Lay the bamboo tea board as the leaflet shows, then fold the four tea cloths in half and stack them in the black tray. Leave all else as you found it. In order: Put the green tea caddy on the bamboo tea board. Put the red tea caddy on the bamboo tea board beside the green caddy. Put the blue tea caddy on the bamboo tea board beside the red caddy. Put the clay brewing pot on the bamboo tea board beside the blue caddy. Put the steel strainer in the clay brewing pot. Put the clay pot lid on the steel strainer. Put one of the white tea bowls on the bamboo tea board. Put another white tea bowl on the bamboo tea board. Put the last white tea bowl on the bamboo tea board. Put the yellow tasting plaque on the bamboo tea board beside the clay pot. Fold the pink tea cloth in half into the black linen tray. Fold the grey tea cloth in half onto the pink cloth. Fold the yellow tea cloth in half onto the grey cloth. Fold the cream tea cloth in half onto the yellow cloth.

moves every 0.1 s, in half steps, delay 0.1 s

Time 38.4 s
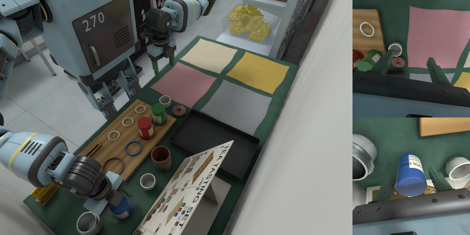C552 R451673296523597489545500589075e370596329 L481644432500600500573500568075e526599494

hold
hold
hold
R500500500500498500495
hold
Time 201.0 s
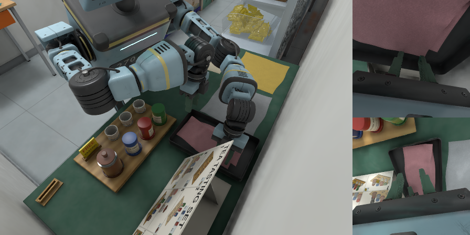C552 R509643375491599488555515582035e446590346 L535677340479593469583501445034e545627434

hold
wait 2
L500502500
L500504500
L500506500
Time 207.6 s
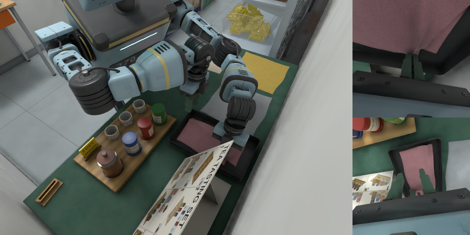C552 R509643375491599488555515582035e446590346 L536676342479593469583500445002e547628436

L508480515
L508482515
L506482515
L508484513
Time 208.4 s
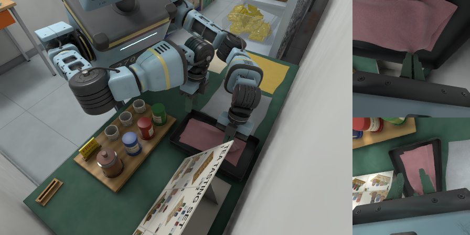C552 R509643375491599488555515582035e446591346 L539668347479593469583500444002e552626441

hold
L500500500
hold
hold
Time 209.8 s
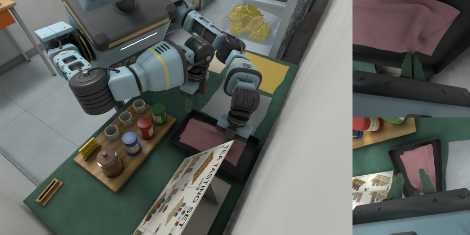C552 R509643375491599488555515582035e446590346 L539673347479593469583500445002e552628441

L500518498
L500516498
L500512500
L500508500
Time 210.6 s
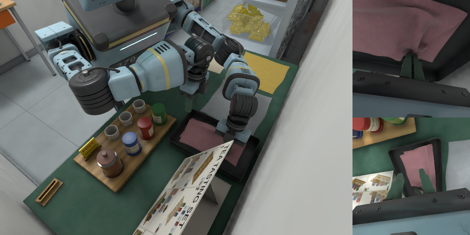C552 R509643375491599488555515582035e446591346 L539679346479593469583500445002e551631440

L500498498
L500494498
L502490498
L504488498
L505486493
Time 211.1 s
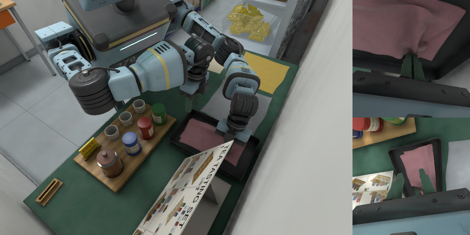C552 R509643375491599488555515582035e446591346 L539677346479593469583500445002e550630440

L507486491
L507488489
L509492489
L508498487
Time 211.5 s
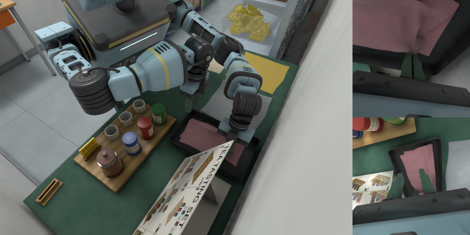C552 R509643375491599488555515582035e446591346 L540675344479593469583500444002e549628438

L506504487
L503506490
L501508492
L499510494
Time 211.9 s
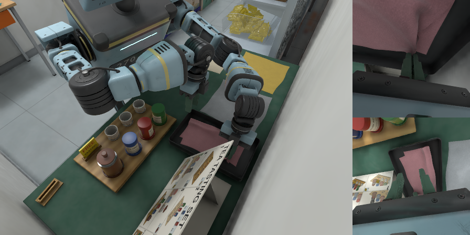C552 R509643375491599488555515582035e446591346 L541675342479593469583500445002e547627436

L498510496
L498508498
hold
L500502500
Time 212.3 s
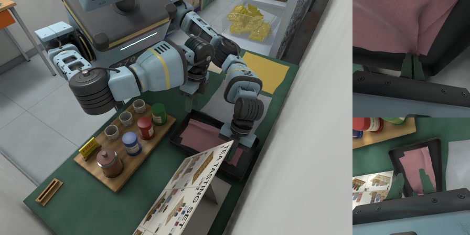C552 R509643375491599488555515582035e446590346 L541677341479593469583500444002e546628435

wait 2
R500502498500496500500
R500504498502492500500
R500508496502486500500
R499512494502480500500
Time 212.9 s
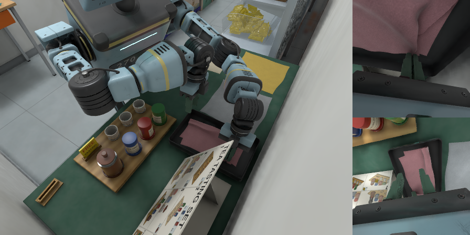C552 R509644375492599488551514585035e445591346 L541677341479593469583500445002e546628435

R499516490504472500500
R499520488504468500500
R499520488504466500500
R497520490504464500500
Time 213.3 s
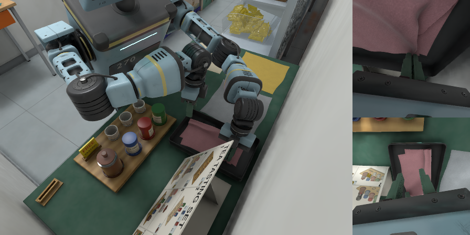C552 R509647373495599489533512594035e444594344 L541677341479593469583500445002e546628435

R497520490504466500500
R499522488504466501500
R499520488504466501500e491508493
R497520488504466500500
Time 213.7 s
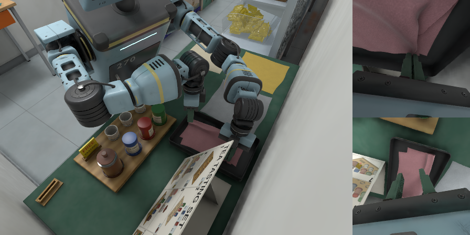C552 R508652370497600492507509599035e441598342 L541677341479593469583500445002e546628435

R497520490504466500500
R497522490504464500497
R499520490504464500500
R499520488504466500500
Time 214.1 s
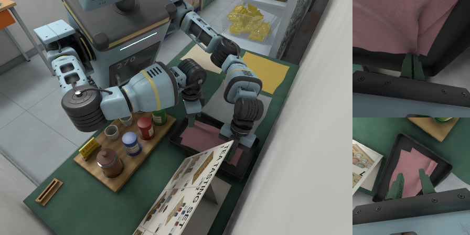C552 R508656368499600494481506598032e439600340 L541677341479593469583500445002e546628435

R497520488504466500500
R497520490502466500500
R497520490502466502500
R497520490504466501500e491508495
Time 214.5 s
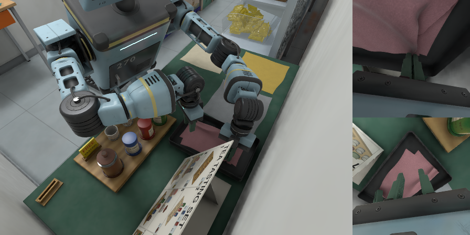C552 R507661366500600496456504590032e436604338 L541677341479593469583500445002e546628435

R499522488504464500500e491508495
R499524488504464500500
R497528488502466500500
R495530489502466500500
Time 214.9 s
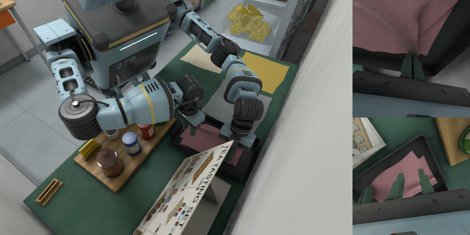C552 R506665364500600499434501575032e435606337 L541677341479593469583500445002e546628435

R497534488502466500500
R497536488500470500500
R497536492500476500500
R499532494500482500500
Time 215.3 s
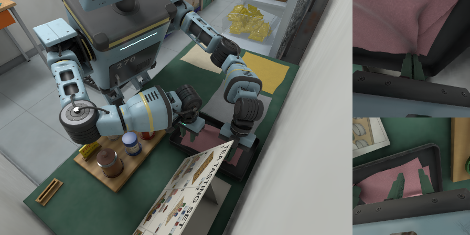C552 R505673361500600500418500558032e433611337 L541677341479593469583500445002e546628435

R500526496500488500500
R500518498500494500500
R500512498
R500506500
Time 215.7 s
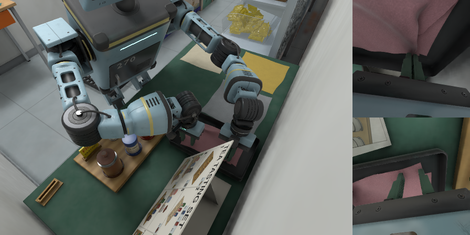C552 R505678360500600500414500551032e433614337 L541677341479593469583500445002e546628435

R500502500
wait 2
R500504498
R499510494
R499512492
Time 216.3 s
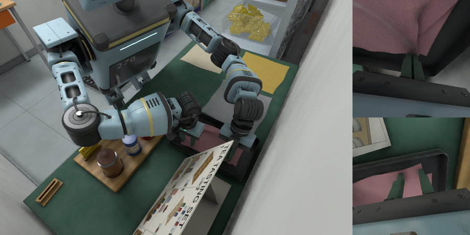C552 R505679360500600500414500551032e433614337 L541677341479593469583500445002e546628435

R500510496
R500508500
R500508500
hold
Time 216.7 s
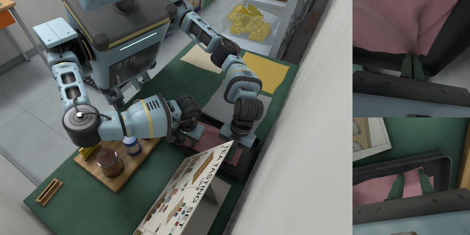C552 R505680359500600500414500551032e432615337 L541677341479593469583500445002e546628435

hold
hold
hold
R500506500
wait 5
R500508500500500500495
hold
R502506498500500500490
R504506498
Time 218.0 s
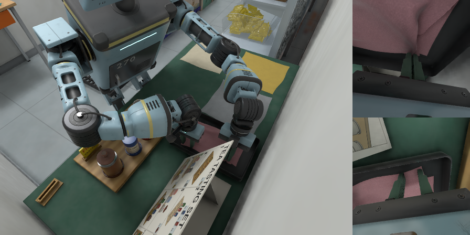C552 R505680359500600500414500551028e432615337 L541677341479593469583500445002e546628435

R504506498500500500496
R504508498
R504508498500500500495
R506506497
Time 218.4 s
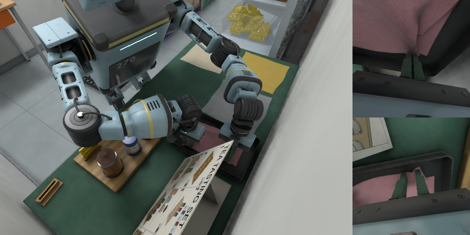C552 R506680359500600501414500551019e433615337 L541677341479593469583500445002e546628435

R504506498500500500496
R506506497
R504508498498500500496
R505508495
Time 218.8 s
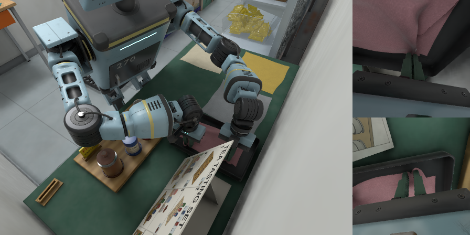C552 R506680359500600501414500551012e433615337 L541677341479593469583500445002e546628435

R505506495500500498497
hold
R504506498
R506506497
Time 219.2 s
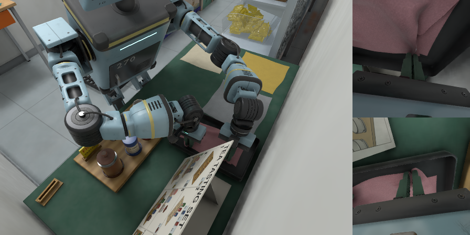C552 R507680358500600500414500551007e433615337 L541677341479593469583500445002e546628435

hold
R504508498
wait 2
R504506498500500500500
hold
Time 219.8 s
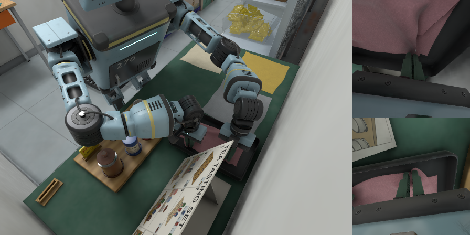C552 R507680358500600500414500551007e434616338 L541677341479593469583500445002e546628435

hold
R502506498
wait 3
R502504498
hold
R502502500
R502498502 L500496500
R502492504 L502490502
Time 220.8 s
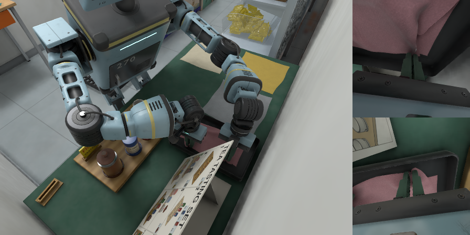C552 R507680358500600500414500551007e434615338 L541677341479593469583500445002e546628435

R503486508 L503486506
R503480512 L503482510e513490510
R506474513500500500495 L503476510e516484512
R504468516 L501472510
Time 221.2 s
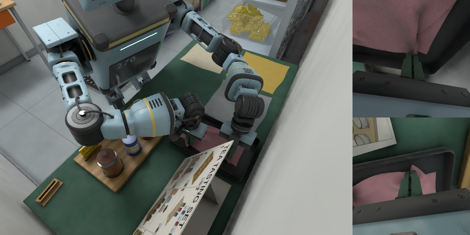C552 R508678359500600500414500551003e434614338 L541674342479593469583500445002e548627436

R504468518 L501472512
R504468518 L504472514
R506470519 L506472515
R507472521 L506474517
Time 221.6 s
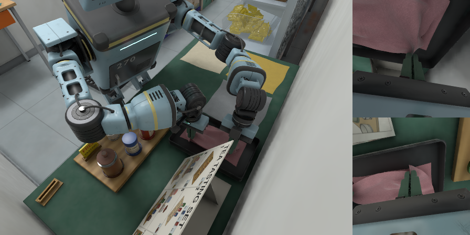C552 R509671363500600500414500551002e436611338 L542668344479593469583500444002e551624438

R509472523 L506474517
R511472525 L509476521
R511474527 L509476523
R512476529498500500500 L511476523
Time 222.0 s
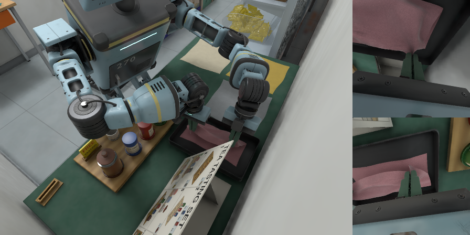C552 R511665368500600500414500551002e439608340 L543663348479593469583500445002e554622442

R512476529 L511476523
R514476529e520480514 L511478525
R516478528 L511480525
R516482530 L513482527
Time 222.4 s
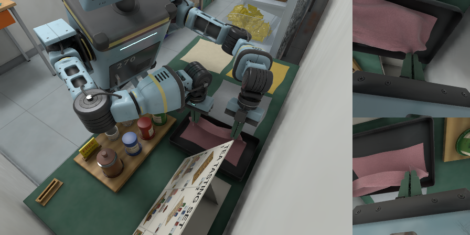C552 R513659374500600499414501551002e443605343 L546658353479593469583500445002e558621446

R516484530 L513484527
R516486532 L516488528
R516490532 L516490528
R514492529 L513492527
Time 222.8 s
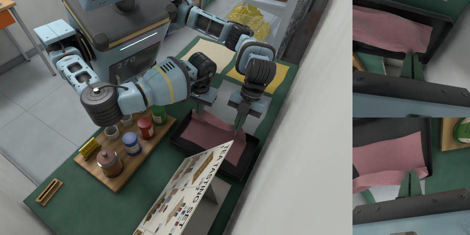C552 R517656381500600499414501551002e448603346 L549654359479593469583500445002e562621451

R513494525 L513494523
R510496519 L508498517
R508498513 L507498511
L503498506
